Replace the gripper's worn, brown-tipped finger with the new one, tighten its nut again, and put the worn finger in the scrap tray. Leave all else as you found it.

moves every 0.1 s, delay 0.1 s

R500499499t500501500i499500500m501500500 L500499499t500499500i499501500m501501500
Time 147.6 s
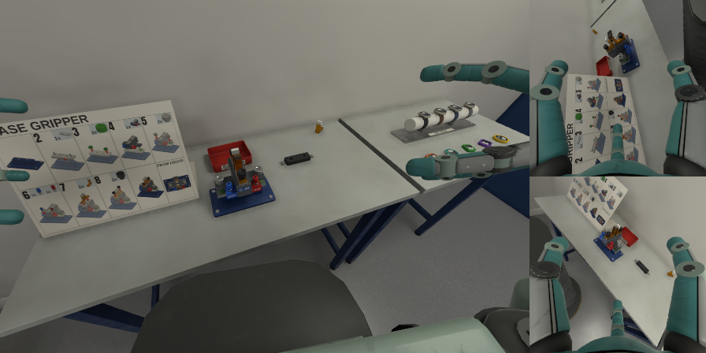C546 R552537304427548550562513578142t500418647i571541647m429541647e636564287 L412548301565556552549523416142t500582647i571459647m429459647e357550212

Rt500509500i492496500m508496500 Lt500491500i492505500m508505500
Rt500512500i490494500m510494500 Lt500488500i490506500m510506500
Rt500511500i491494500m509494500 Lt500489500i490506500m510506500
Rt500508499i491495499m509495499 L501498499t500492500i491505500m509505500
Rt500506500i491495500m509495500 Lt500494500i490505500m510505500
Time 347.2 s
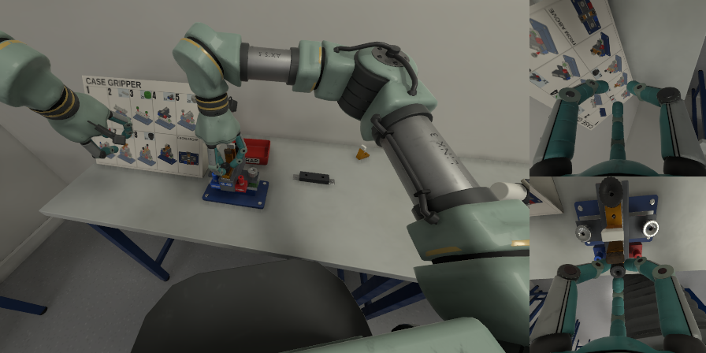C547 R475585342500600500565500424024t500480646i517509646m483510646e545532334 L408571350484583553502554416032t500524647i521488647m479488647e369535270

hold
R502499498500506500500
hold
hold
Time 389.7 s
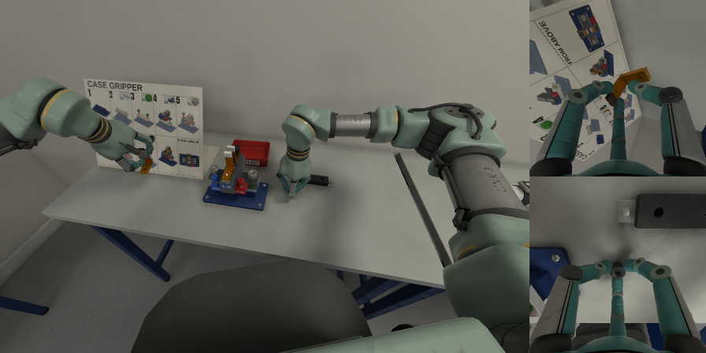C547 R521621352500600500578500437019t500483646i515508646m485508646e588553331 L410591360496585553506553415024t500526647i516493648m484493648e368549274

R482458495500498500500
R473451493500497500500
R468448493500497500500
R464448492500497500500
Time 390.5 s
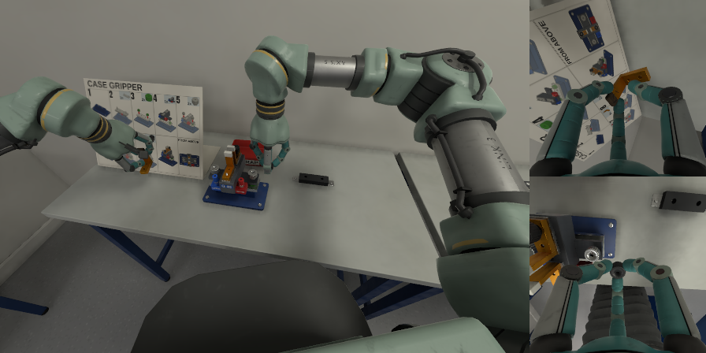C547 R501588348500600500582500443019t500483646i515508646m485508646e571534333 L410591360496585553506553415024t500526647i516493648m484493648e368549274

R457456490500496500500
R453461489500496500500
R452470489500496500500
R460495490500496500500
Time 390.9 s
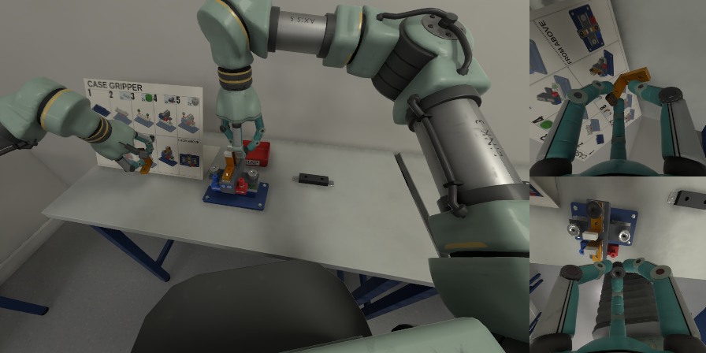C547 R484573345500600500585500447019t500483646i515508646m485508646e555523332 L410591360496585553506553415024t500526647i516493648m484493648e369549274

R472519493500497501500
R486532496500494501500
R496529498500492501500
R500522499500489500500
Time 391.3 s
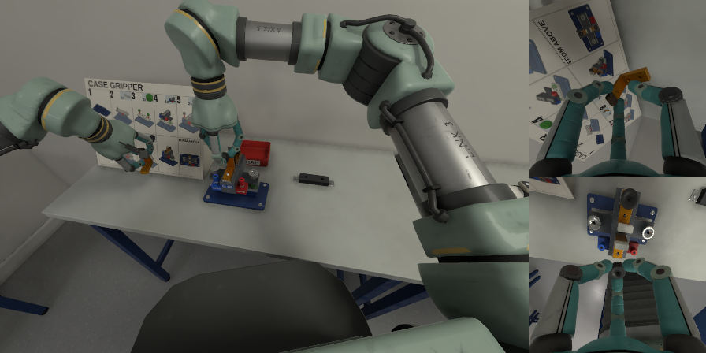C547 R475578342500600500588500452019t500483646i515508646m485508646e545524332 L411591360497585553506553415024t500526647i516493648m484493648e369549274

R501515498500488500500
R501508498500491500500
R501503498
R502500499501499501500
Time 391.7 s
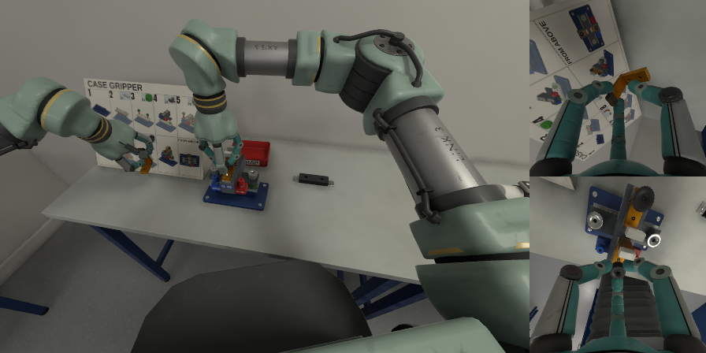C547 R474584342501600500593499464019t500483646i515508646m485508646e544528333 L410591360496585553506553415024t500526647i516493648m484493648e369549274

hold
hold
hold
hold
R501501500
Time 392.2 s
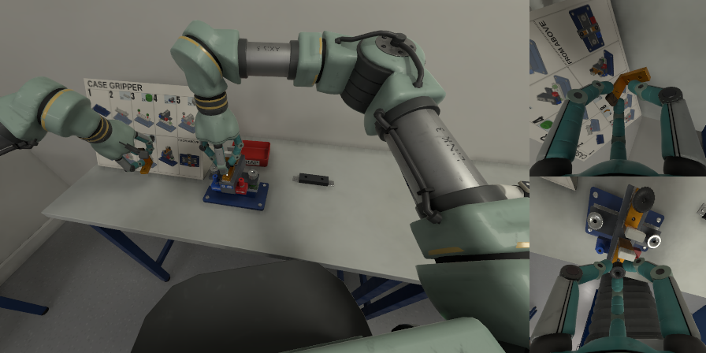C547 R474584342500600500593500464019t500483646i515508646m485508646e545528333 L410591360496585553506553415024t500526647i516493648m484493648e369549274

R502504500
R502506500
R502505499
R502504499
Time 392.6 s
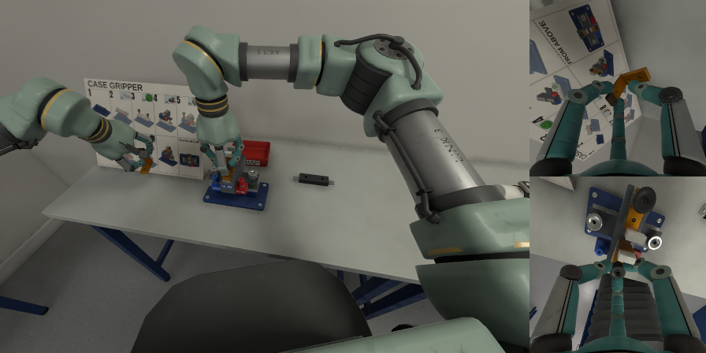C547 R475586343500600500593500464019t500483646i515508646m485508646e545529333 L410591360497585553506553415024t500526647i516493648m484493648e369549274

R501503499500500500500
R501502499
hold
hold
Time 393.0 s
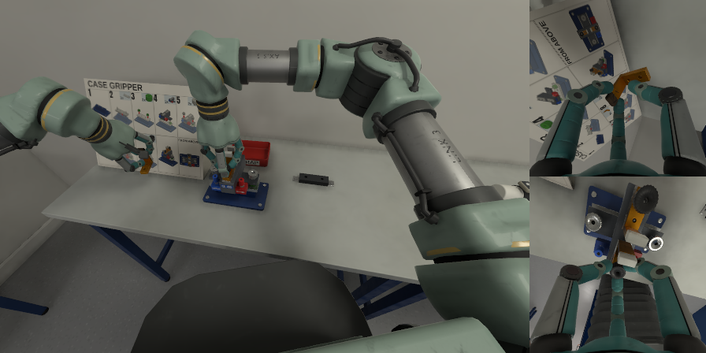C547 R475587343500600500593500464019t500483646i515508646m485508646e545530334 L410591360496585553506553415024t500526647i516493648m484493648e369549274

hold
R502500499500509500500
R501500499500519500500
R501500500500532500500
